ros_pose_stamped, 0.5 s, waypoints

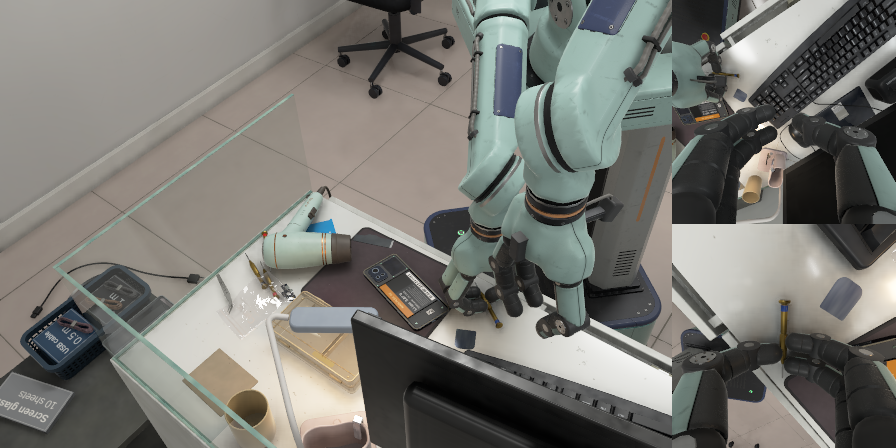R 275 480 2, 0 -1 -100, 99 15 0, 2, tips 0 -13 158, 15 11 160, -15 11 160. L 271 675 232, 0 0 -100, -34 94 0, 19, tips 0 21 177, 15 -20 178, -15 -20 178. Camera 476 1134 886, 3 -71 -71, -99 7 -11
right_pose: {position: {x: 0.2751, y: 0.4797, z: 0.0018}, orientation: {x: 0.653, y: 0.757, z: -0.003, w: 0.003}}
right_gripper: {position: 0.0017}
right_thumb: {thumb_x: 0.0000, thumb_y: -0.0134, thumb_z: 0.1582}
right_index: {index_x: 0.0152, index_y: 0.0107, index_z: 0.1596}
right_middle: {middle_x: -0.0152, middle_y: 0.0110, middle_z: 0.1598}
left_pose: {position: {x: 0.2706, y: 0.6752, z: 0.2321}, orientation: {x: -0.174, y: 0.985, z: 0.001, w: 0.001}}
left_gripper: {position: 0.0189}
left_thumb: {thumb_x: 0.0000, thumb_y: 0.0214, thumb_z: 0.1766}
left_index: {index_x: 0.0152, index_y: -0.0201, index_z: 0.1781}
left_middle: {middle_x: -0.0152, middle_y: -0.0199, middle_z: 0.1779}

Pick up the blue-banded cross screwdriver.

right_pose: {position: {x: 0.2773, y: 0.4785, z: 0.0222}, orientation: {x: 0.653, y: 0.758, z: 0.001, w: 0.000}}
right_gripper: {position: 0.0000}
right_thumb: {thumb_x: 0.0000, thumb_y: -0.0115, thumb_z: 0.1572}
right_index: {index_x: 0.0152, index_y: 0.0092, index_z: 0.1598}
right_middle: {middle_x: -0.0152, middle_y: 0.0098, middle_z: 0.1601}
left_pose: {position: {x: 0.2705, y: 0.6752, z: 0.2323}, orientation: {x: -0.182, y: 0.983, z: 0.002, w: 0.001}}
left_gripper: {position: 0.0194}
left_thumb: {thumb_x: 0.0000, thumb_y: 0.0215, thumb_z: 0.1771}
left_index: {index_x: 0.0152, index_y: -0.0203, index_z: 0.1777}
left_middle: {middle_x: -0.0152, middle_y: -0.0202, middle_z: 0.1776}
